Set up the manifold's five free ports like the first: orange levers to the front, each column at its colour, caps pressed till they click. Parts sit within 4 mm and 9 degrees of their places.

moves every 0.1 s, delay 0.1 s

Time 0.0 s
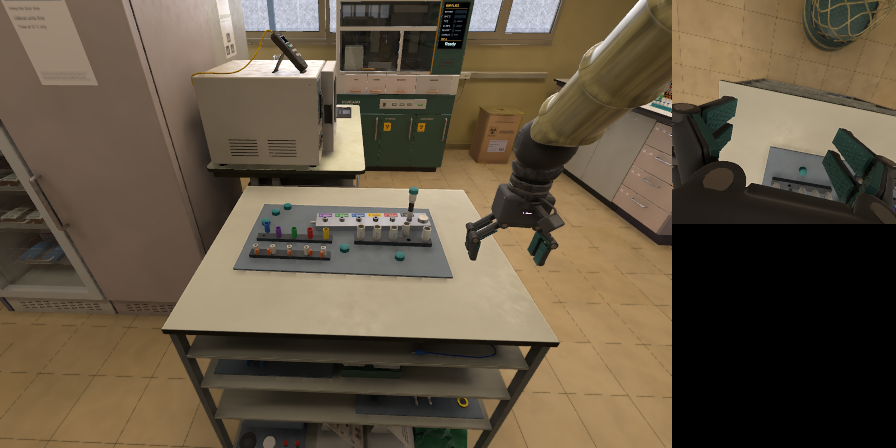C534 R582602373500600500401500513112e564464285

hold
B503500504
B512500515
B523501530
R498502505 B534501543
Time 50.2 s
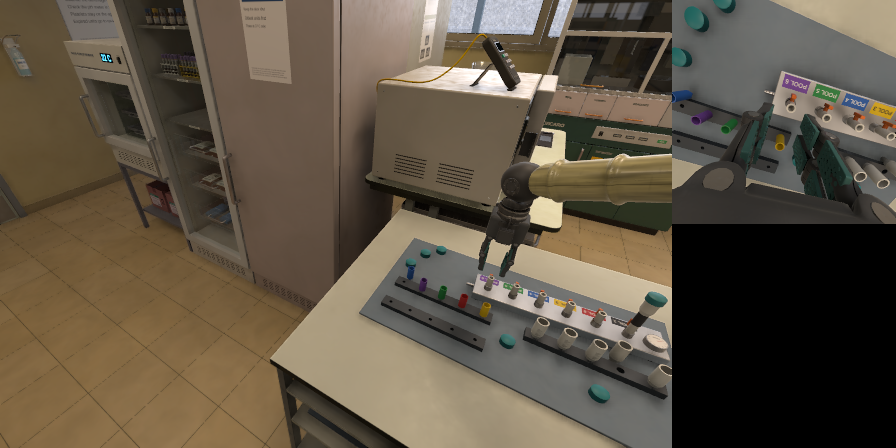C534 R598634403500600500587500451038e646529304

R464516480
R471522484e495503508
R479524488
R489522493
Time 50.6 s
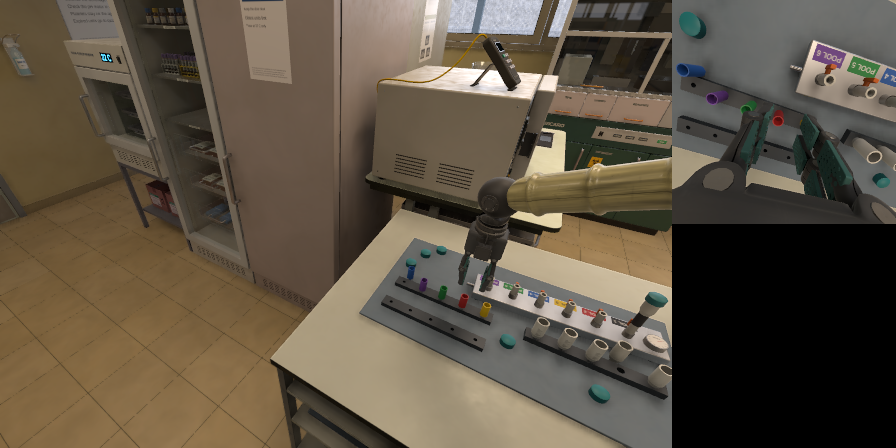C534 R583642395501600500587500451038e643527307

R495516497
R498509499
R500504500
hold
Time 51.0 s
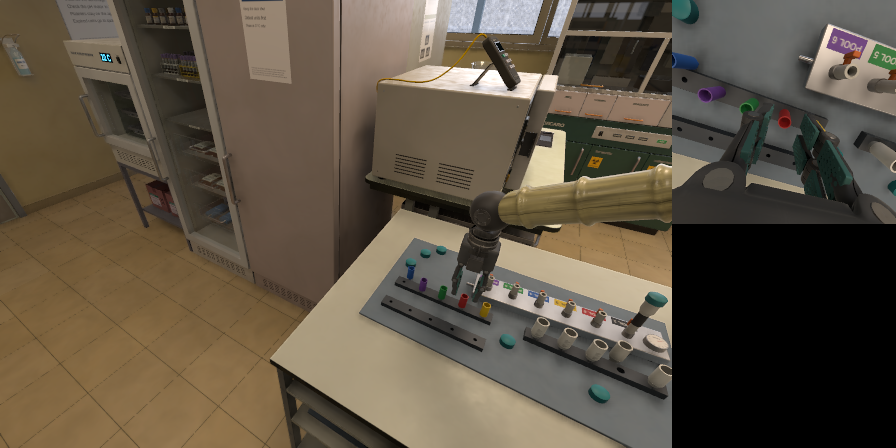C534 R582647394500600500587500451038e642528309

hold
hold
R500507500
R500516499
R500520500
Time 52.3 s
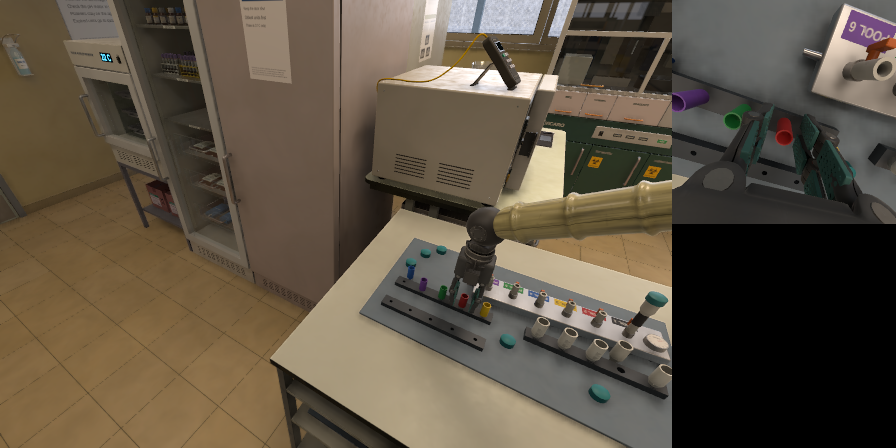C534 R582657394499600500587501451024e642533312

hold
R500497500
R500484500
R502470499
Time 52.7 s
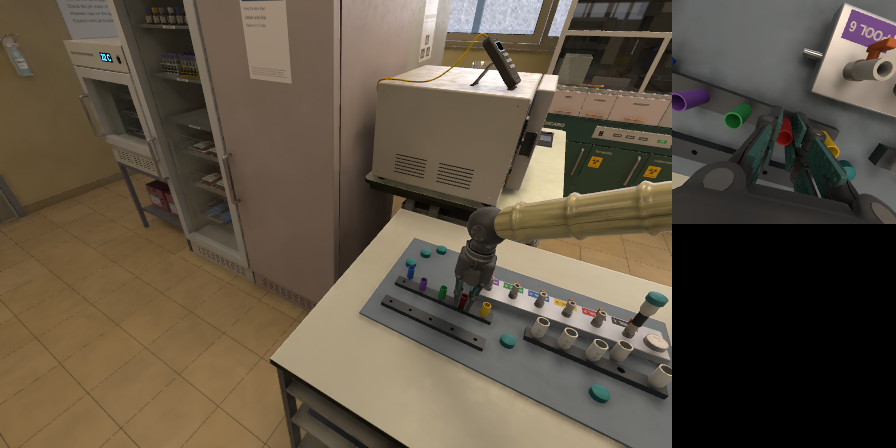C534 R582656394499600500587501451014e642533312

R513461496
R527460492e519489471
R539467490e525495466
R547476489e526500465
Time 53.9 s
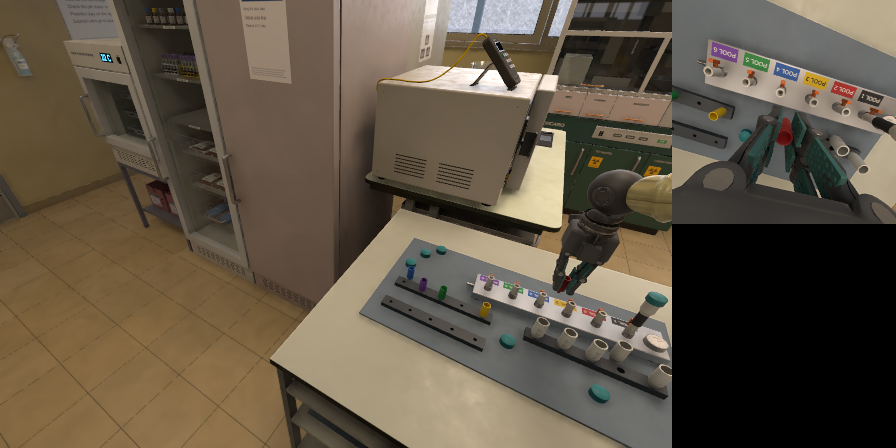C534 R633629382498600500587502451014e667533272

R548508489e513515480
R540515490e510515486
R525518494
R510518498
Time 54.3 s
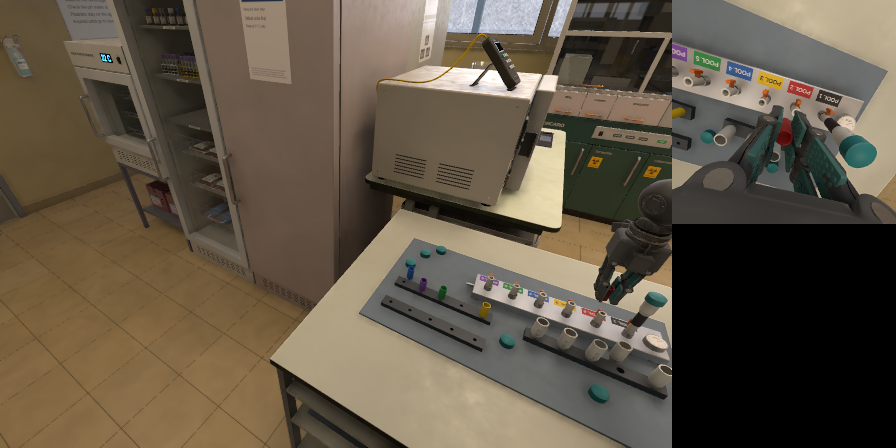C534 R654633377498600500587502451014e673540263

R501511500
R498504500500500499500
hold
hold
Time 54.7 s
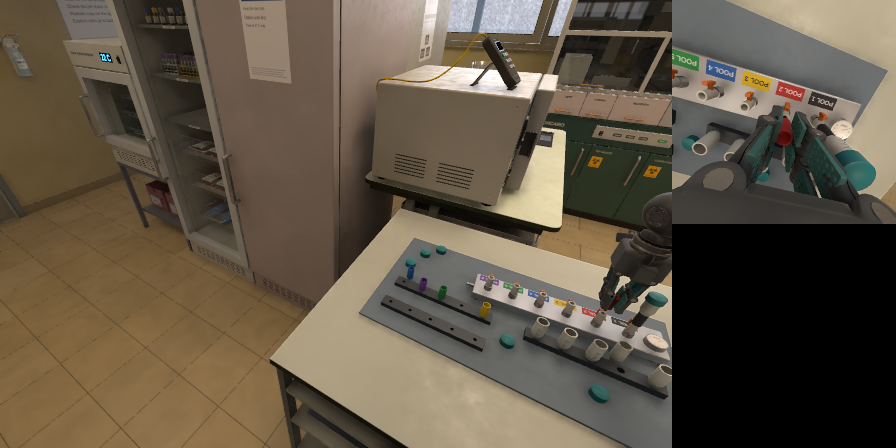C534 R657638376499600500587501451014e674541263

hold
R499500500
R499502499501500499500
R499505499
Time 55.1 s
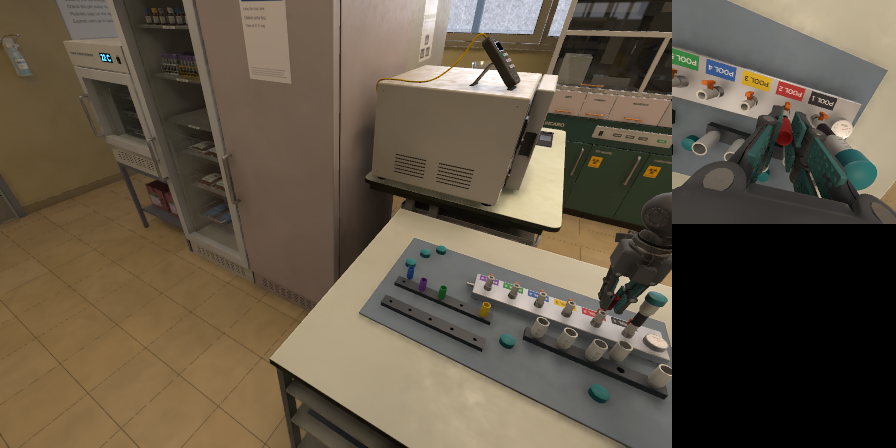C534 R657638376499600500587501451014e674541263

R499508499
R500509500
R500509500
R499508499
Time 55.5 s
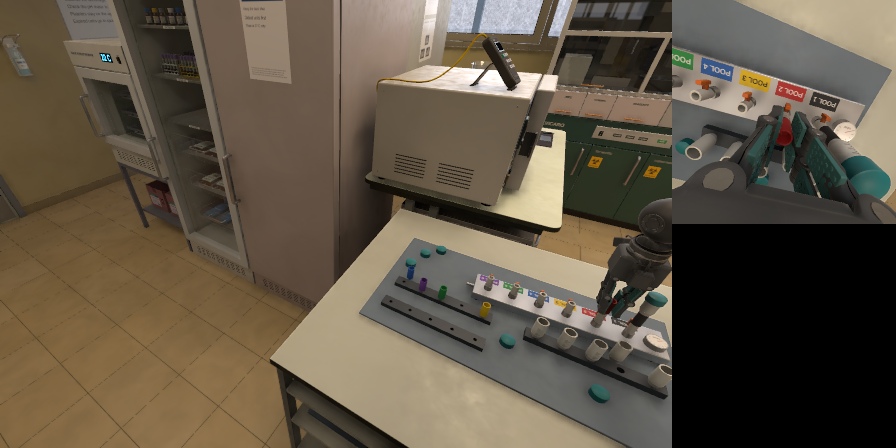C534 R657641376500600501587500451014e674542263

R499508499
R499508499
R499508499
R499508499
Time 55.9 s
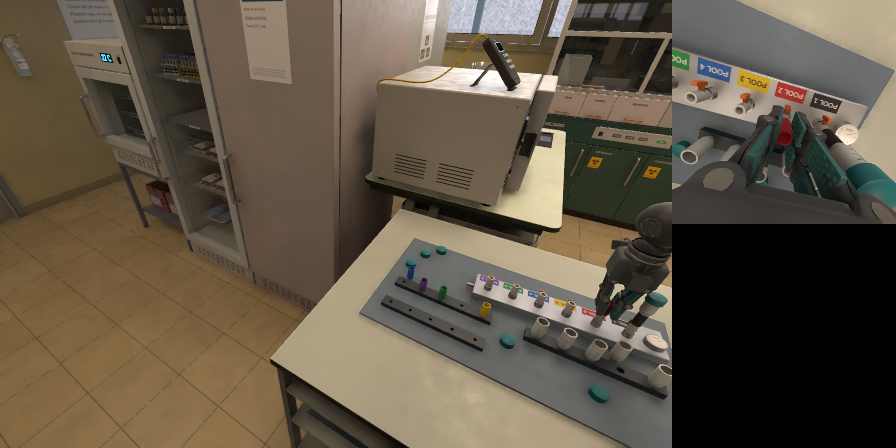C534 R657643376501600501587500451014e674543264

R499508499
R499509499
hold
hold
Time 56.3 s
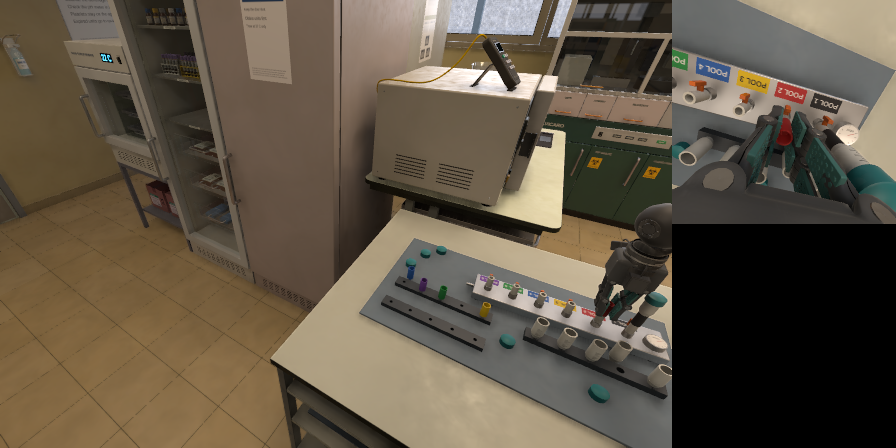C534 R657643377501600502587500451014e674542265

R499508499
R499506499500500501512
R499505499
R499504499499500501517
R500499501
R499494501
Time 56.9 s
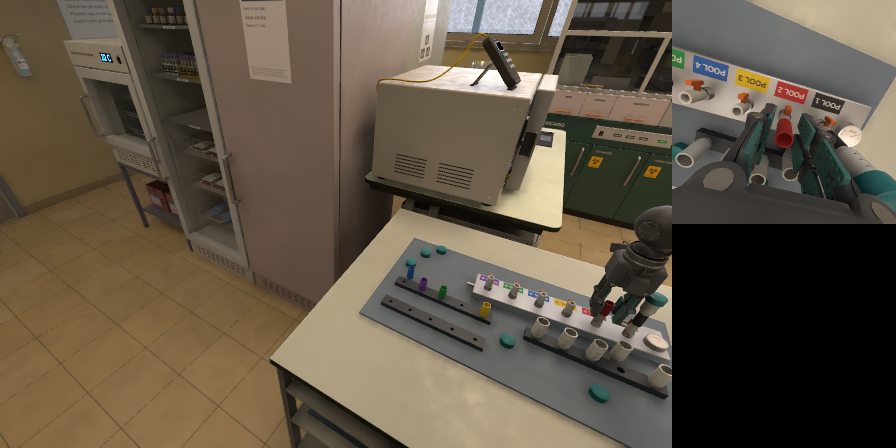C534 R657645376500600501587500451031e674543264

R498484499
R499473499
R497461500e499490492
R492454501499500500500e497487494
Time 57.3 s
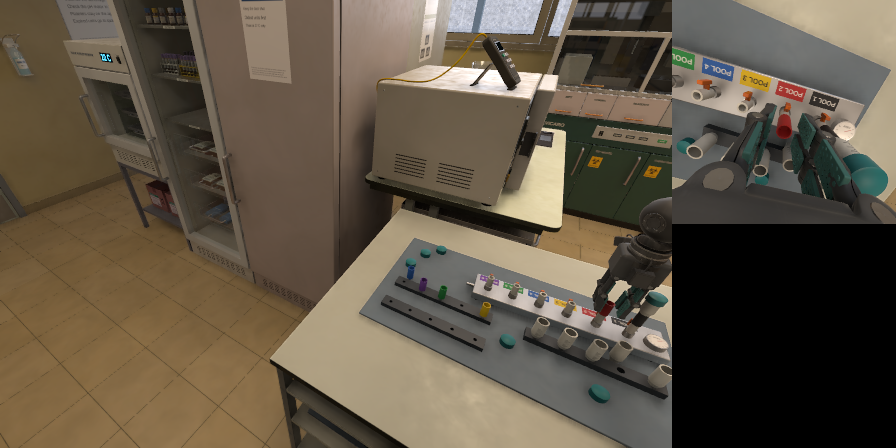C534 R657638376500600501587500451031e674541263

R481456503e494484500
R469464505e491481506
R459477507e489482513
R453489508500500500506e488484518
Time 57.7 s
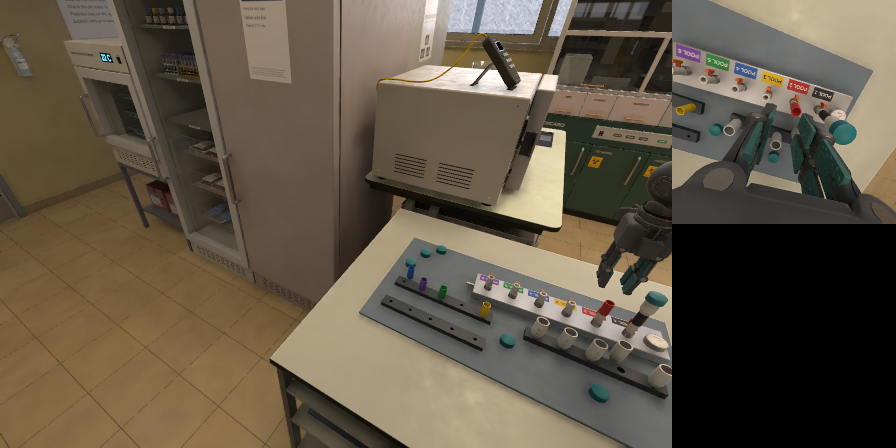C534 R650620377500600500587500451031e671534262

R451501509e487486522
R450508509e486488525
R451514508e485491527
R453517508e485494527
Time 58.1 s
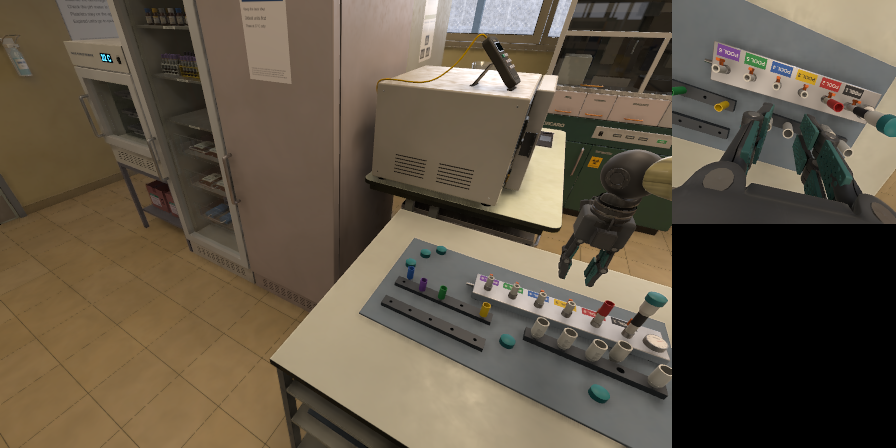C534 R629620381501600500587500451037e665528271

R454521508e484496529
R456524508e483498531
R458528507e483500531
R461531507e483503531
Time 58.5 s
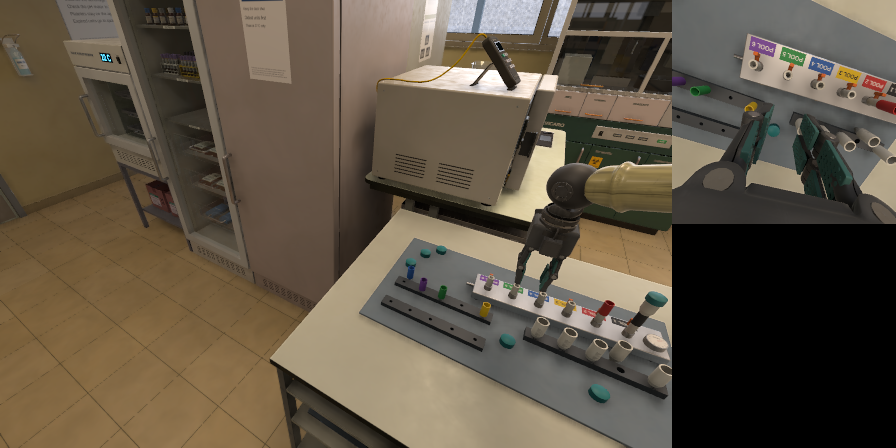C534 R609628384501600500587499451037e658525284

R468531506e485506528
R476531504e488508524
R486526502e493508516
R494519501
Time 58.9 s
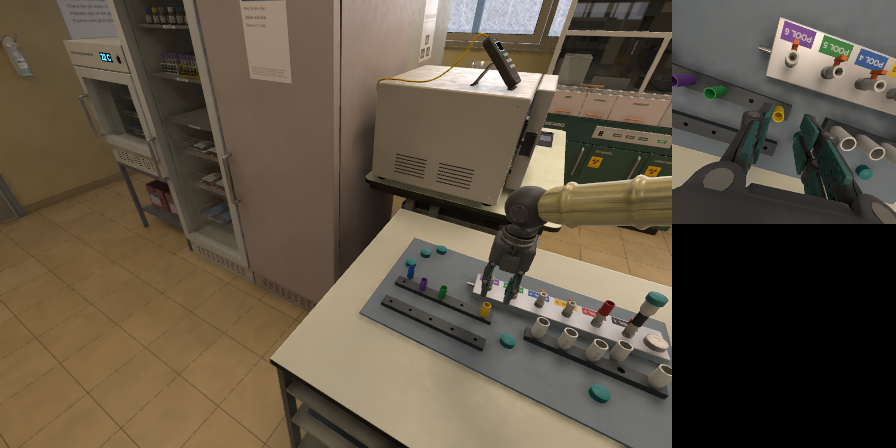C534 R595642386501600500587499451037e651527297

R499510500
R500504499
R500501499
hold
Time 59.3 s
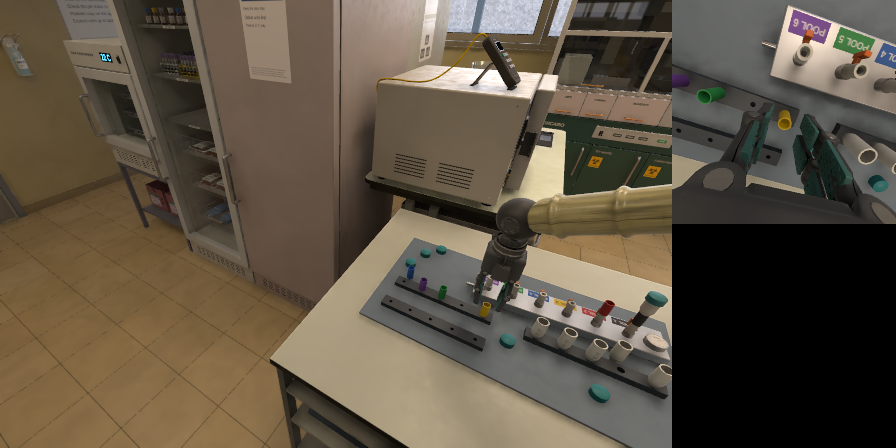C534 R593647387500600500587500451037e650528299

R500500500
hold
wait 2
R500507500
R500515499500499500500
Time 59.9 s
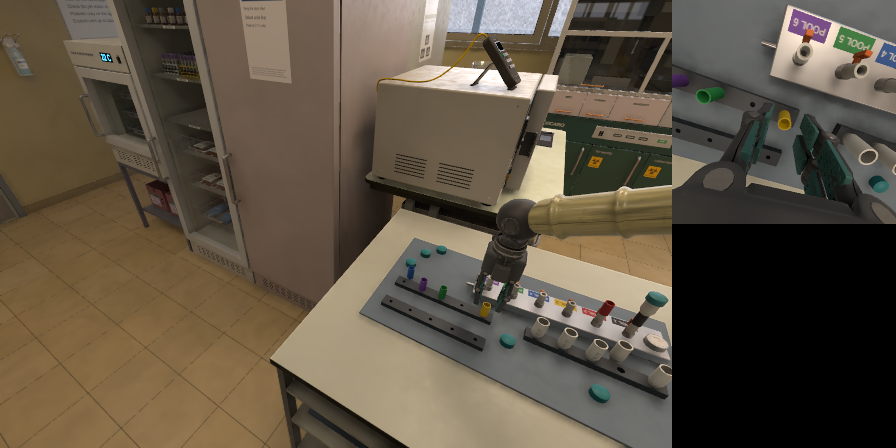C534 R594648387500600500587500451037e650529300

R500519499
R500518500
R499513500
R499507500e501506503
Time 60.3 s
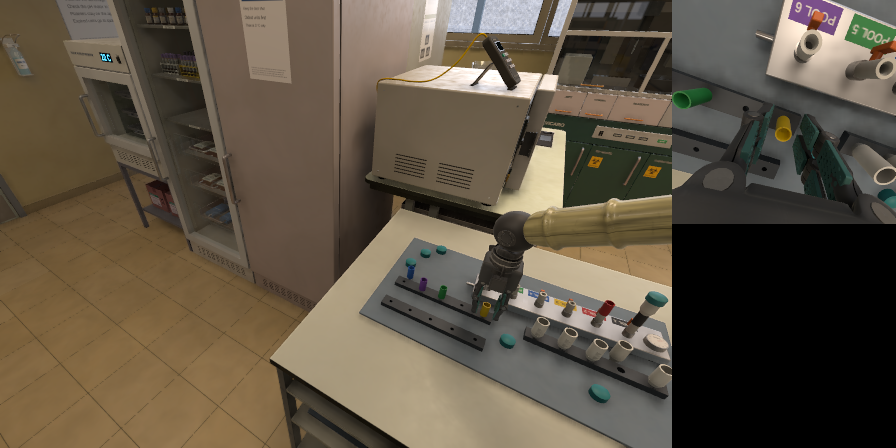C534 R594656386500600500588500452037e649531302

hold
hold
hold
R499500500500500500470
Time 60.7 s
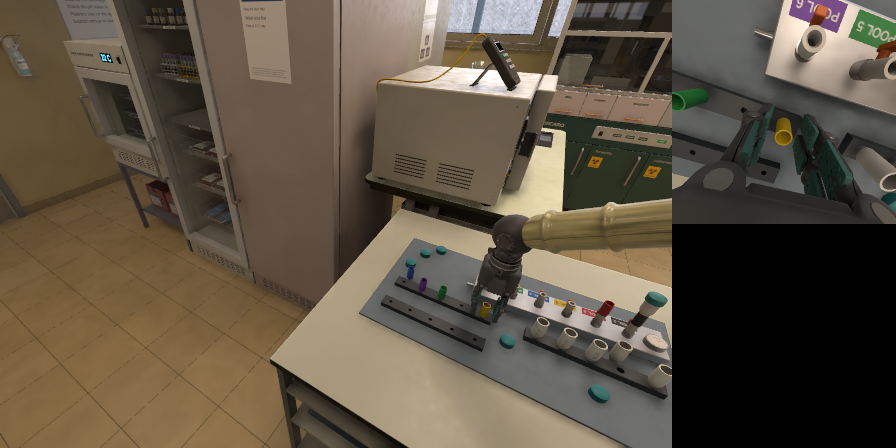C534 R594657387500600500588500452037e650533303

hold
hold
hold
hold
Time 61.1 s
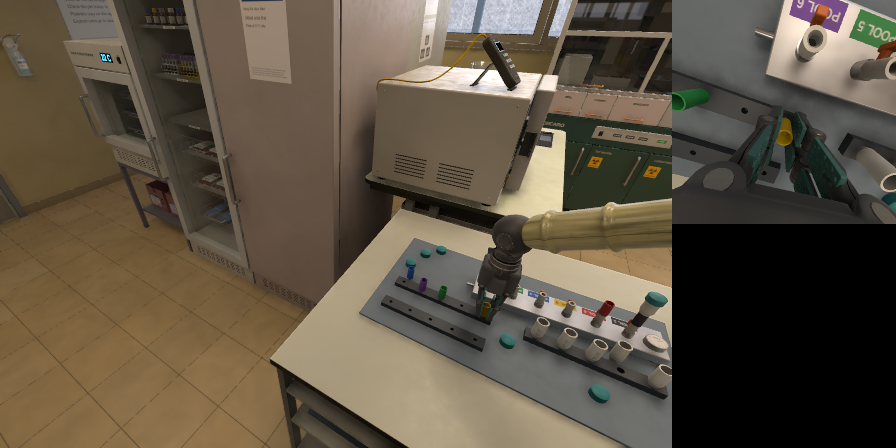C534 R594657387500600500588500452014e650533303

hold
R500492500
R500477500
R505464499
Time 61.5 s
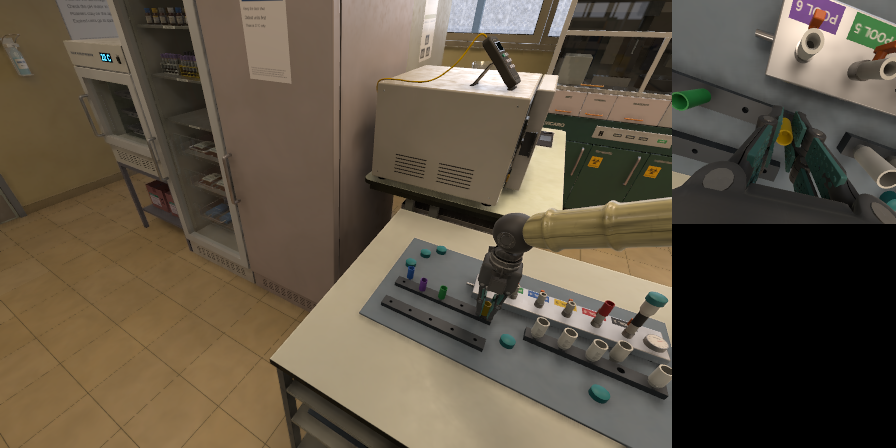C534 R594655386500600500588500452014e650532302

R515458498e511488476
R529461497e516494472
R541469497e518498470
R548478497e519503471
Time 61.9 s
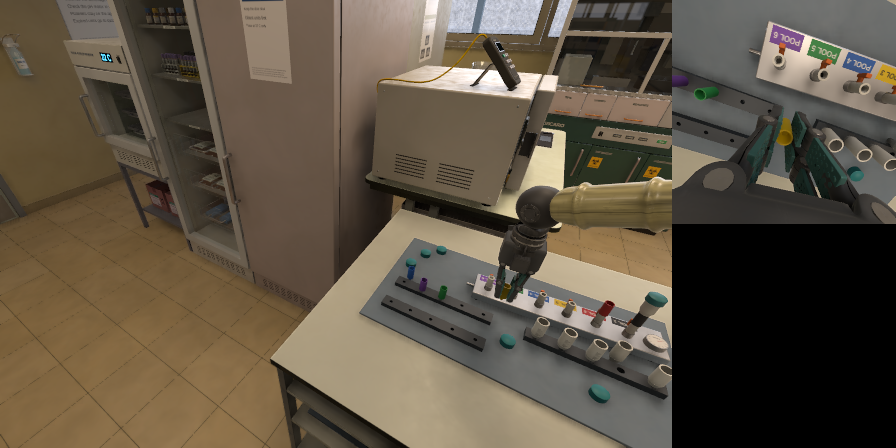C534 R603638386500600501588500452014e654527292

R551483497e518507473
R552487497e517508475
R553492497e515510478
R551499497e513511482
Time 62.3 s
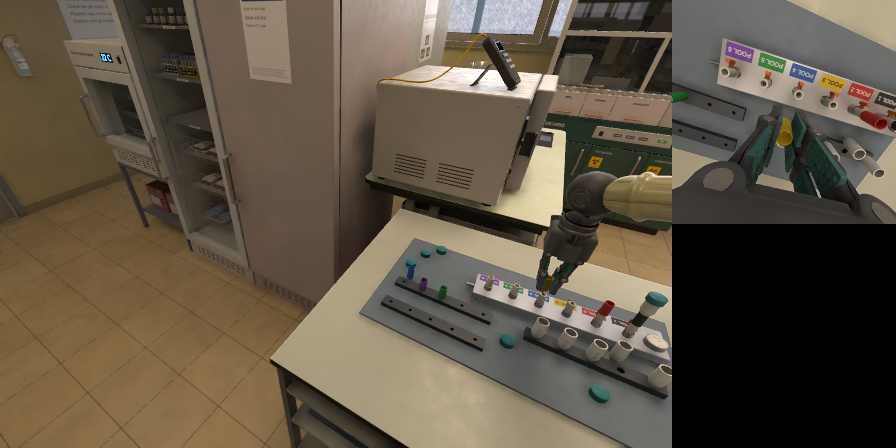C534 R628631385499600500588501452014e664531277

R546507497e511513487
R533513498e508513494
R517517499
R505514500
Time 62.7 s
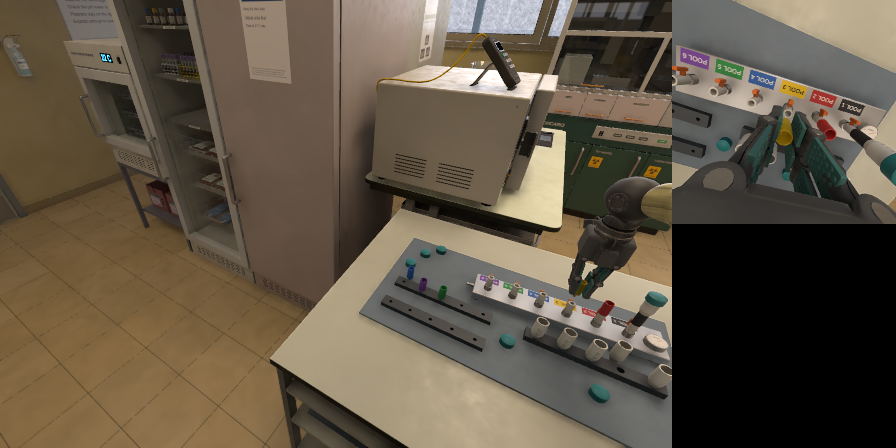C534 R643635384499600500588501452014e668535273

R499507500
hold
R499500500
hold
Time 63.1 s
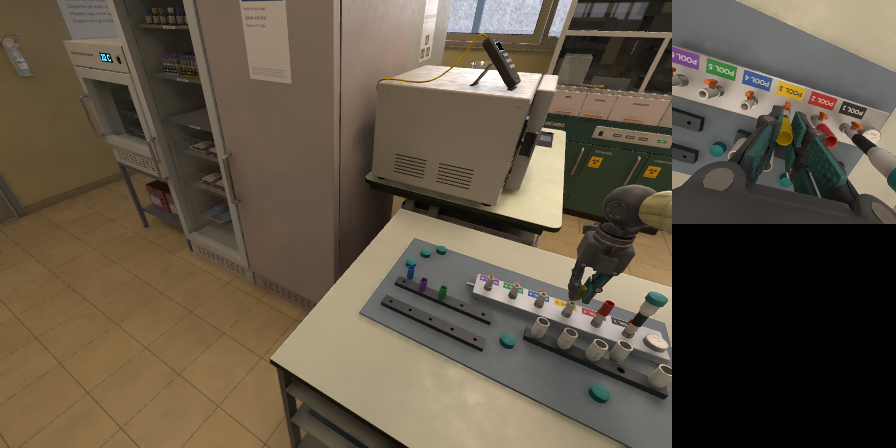C534 R644638384500600500588500452014e668537274

hold
hold
R499501499
R500504500500500499500
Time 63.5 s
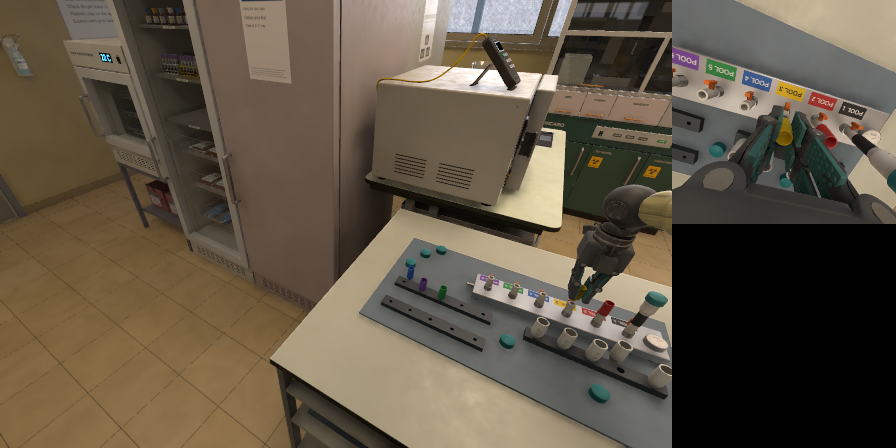C534 R644638384500600500588500452014e668537274

R500506500
R500508500
R500509500
R500508500
